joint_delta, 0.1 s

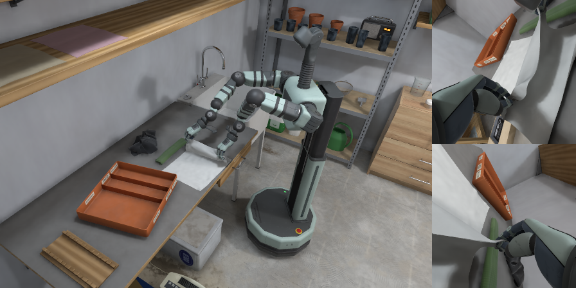R joints 91 13 63 70 19 23 -76, 682 -1 936, 38 -3 -92, 77 56 30, 0, tips 14 41 102, 19 46 105, 3 40 106, -11 38 102. L joints 114 -7 39 106 67 15 53, 496 117 912, 6 6 -100, -82 -57 -8, 0, tips 13 -36 103, 17 -49 106, 2 -47 104, -10 -44 103. Torso joints 786. Base. Camera 669 1415 2039, -8 -78 -62, -100 8 3

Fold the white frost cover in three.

R496491500485501494499500t504527482i498481491m502487492r500500500 L498505496496494502492500t505469481i500522490m502509496r500502499 B499499500
